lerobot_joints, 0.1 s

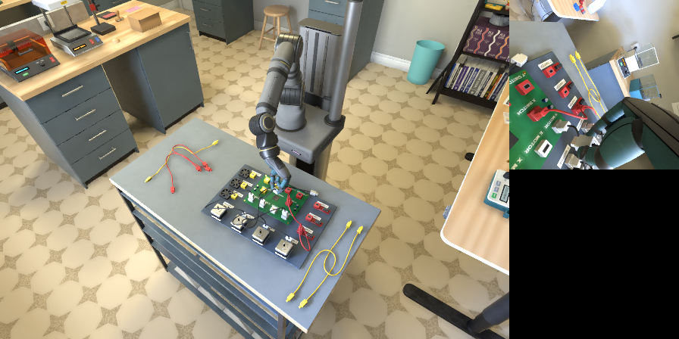R joints -26 16 -7 100 44 41 -101, 494 236 984, 33 -5 -94, 8 100 -2, 6, tips 13 25 104, 13 50 105, 6 38 52. Torso joints 508. Base. Camera 1007 602 1758, -51 -45 -73, -62 78 -5
{"j1.pos": -26.2, "j2.pos": 16.2, "j3.pos": -7.0, "j4.pos": 99.5, "j5.pos": 44.1, "j6.pos": 40.7, "j7.pos": -100.7, "grip.pos": 7, "thumb_x.pos": 12.7, "thumb_y.pos": 25.4, "thumb_z.pos": 104.3, "index_x.pos": 13.3, "index_y.pos": 50.1, "index_z.pos": 105.2, "middle_x.pos": 5.9, "middle_y.pos": 37.7, "middle_z.pos": 52.4, "t1.pos": 507.7, "forward.pos": 0.0, "left.pos": 0.0, "turn_left.pos": 0.0}

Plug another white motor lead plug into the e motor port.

{"j1.pos": -22.2, "j2.pos": 17.1, "j3.pos": -2.7, "j4.pos": 105.5, "j5.pos": 56.0, "j6.pos": 31.9, "j7.pos": -121.0, "grip.pos": 0, "thumb_x.pos": 14.3, "thumb_y.pos": 45.3, "thumb_z.pos": 97.4, "index_x.pos": 16.9, "index_y.pos": 31.1, "index_z.pos": 97.3, "middle_x.pos": 5.8, "middle_y.pos": 37.3, "middle_z.pos": 53.1, "t1.pos": 507.7, "forward.pos": 0.0, "left.pos": 0.0, "turn_left.pos": 0.0}
